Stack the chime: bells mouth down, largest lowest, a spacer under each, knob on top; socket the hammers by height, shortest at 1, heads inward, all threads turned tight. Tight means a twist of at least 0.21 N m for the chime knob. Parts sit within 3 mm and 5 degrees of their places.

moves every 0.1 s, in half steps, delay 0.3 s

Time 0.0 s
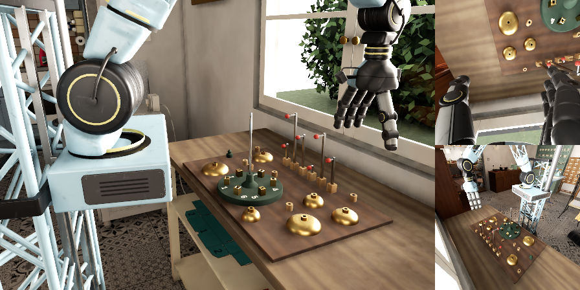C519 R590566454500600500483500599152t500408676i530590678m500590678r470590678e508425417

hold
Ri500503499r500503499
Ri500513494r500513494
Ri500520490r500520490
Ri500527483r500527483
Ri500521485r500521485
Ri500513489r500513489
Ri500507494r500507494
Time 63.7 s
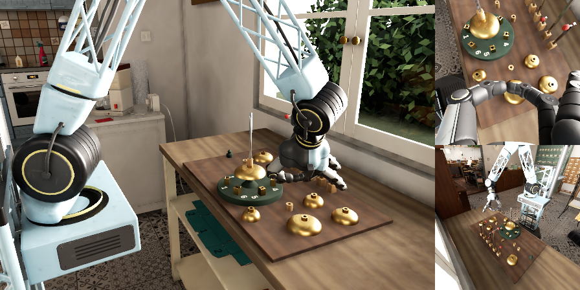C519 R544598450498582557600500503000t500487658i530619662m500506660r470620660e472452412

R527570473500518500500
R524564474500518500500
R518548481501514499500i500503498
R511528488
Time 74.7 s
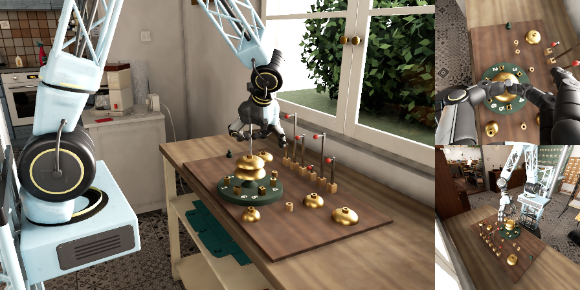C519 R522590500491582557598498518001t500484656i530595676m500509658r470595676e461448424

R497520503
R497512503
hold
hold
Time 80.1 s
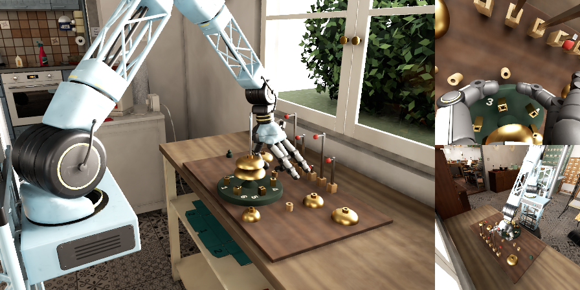C519 R542623522515599497565488425031t500471658i530625657m500526660r470625657e467472475

R504508504
R512516508
R516524512
R516526512
R510522509
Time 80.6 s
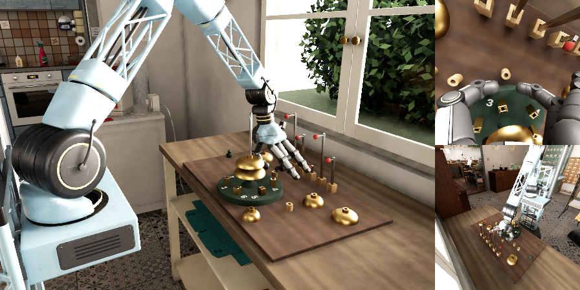C519 R543624523515599497565488425031t500471658i530625657m500526660r470625657e468473476

R507514507
R503506503
R503502500
hold
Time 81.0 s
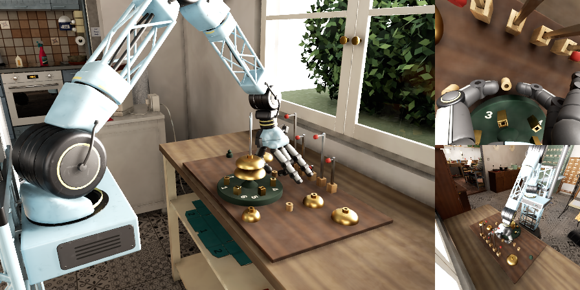C519 R546628525515599496565488425031t500471658i530625657m500526660r470625657e471477479

R500500500
hold
hold
hold
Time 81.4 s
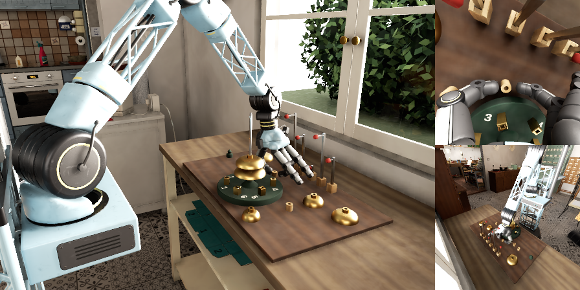C519 R546629525515599497565488425031t500471658i530625657m500526660r470625657e471477479

R500502500t500502500m500498500
R501502501t500505500m500495500
Rm500495500
Rt500504500m500495500
Rt500503500m500495500
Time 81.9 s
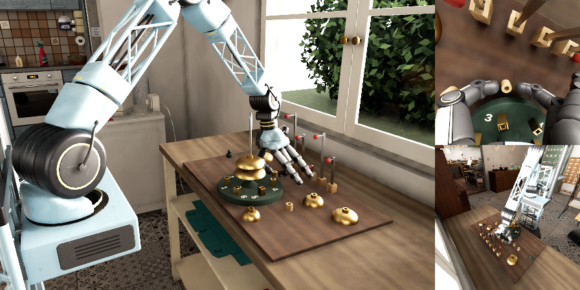C519 R546629525515599497565488425028t500473658i530625657m500524660r470625657e471478479

Rt500503500m500495500
Rt500503500m500495500
Rt500504500m500495500
Rt500503498i500497502m500493496r500498502
